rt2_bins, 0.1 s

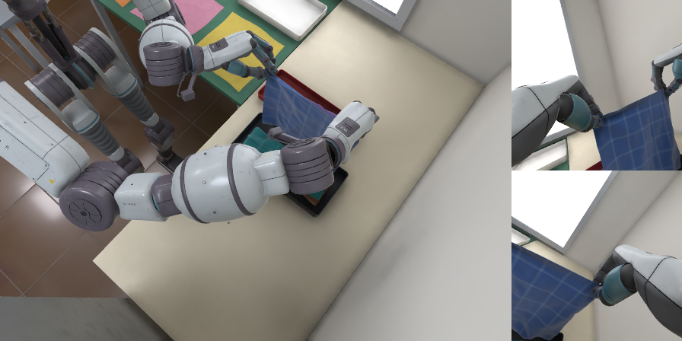R 730 261 307, 11 40 -91, 11 91 41, 0, tips 19 52 151, 29 66 153, 6 67 153. L 473 269 309, 56 46 -69, -18 -75 -64, 0, tips 20 -49 154, 28 -65 155, 6 -61 154. Base. Camera 784 -165 1047, -21 27 -94, 78 63 0

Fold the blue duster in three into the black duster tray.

0 128 129 125 128 128 128 255 128 128 128 128 128 128 128 128 128 128 128 126 128 128 128 255 128 128 128 128 128 128 128 128 128 128 128 128
